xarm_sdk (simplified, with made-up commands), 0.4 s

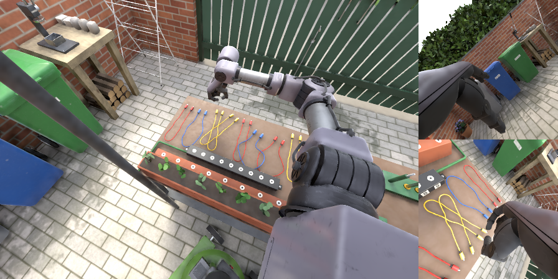R 401 -599 177, -39 -15 -91, 90 14 -41, 5, tips 15 32 108, 22 61 110, 5 43 74, -11 40 66, -27 38 60. L 417 322 139, 55 1 -83, -82 16 -54, 96, tips 15 12 123, 26 -105 124, 5 -106 125, -16 -106 122, -40 -102 103. Base. Head -63 60. Camera 190 -59 782, 23 -44 -87, -89 -45 0
right.set_servo_cartesian([400.9, -599.3, 176.6, -155.5, 4.8, 101.1])
right.set_gripper_position(42)
right.move_thumb(15.3, 32.2, 108.3)
right.move_index(22.1, 60.5, 109.6)
right.move_middle(5.0, 43.4, 74.5)
right.move_ring(-11.3, 40.0, 66.2)
right.move_little(-27.1, 37.7, 59.6)
left.set_servo_cartesian([416.6, 322.2, 138.6, -146.9, 5.7, -97.5])
left.set_gripper_position(850)
left.move_thumb(15.0, 12.0, 123.1)
left.move_index(25.9, -105.4, 124.4)
left.move_middle(5.0, -106.2, 125.3)
left.move_ring(-16.1, -106.3, 121.7)
left.move_little(-39.7, -102.0, 103.2)
base.move(0.0, 0.0, 0.0)
head.move(-63.0, 60.2)

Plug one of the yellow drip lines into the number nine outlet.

right.set_servo_cartesian([411.8, -626.2, 108.7, -169.6, 28.4, 96.9])
right.move_thumb(15.1, 31.9, 108.4)
right.move_index(21.9, 61.0, 109.5)
right.move_middle(5.0, 43.8, 74.5)
right.move_ring(-11.3, 40.0, 66.7)
right.move_little(-27.0, 38.0, 59.8)
left.set_servo_cartesian([416.1, 322.0, 138.3, -147.0, 5.7, -97.6])
base.move(-0.1, 0.0, 0.0)
head.move(-62.9, 60.2)
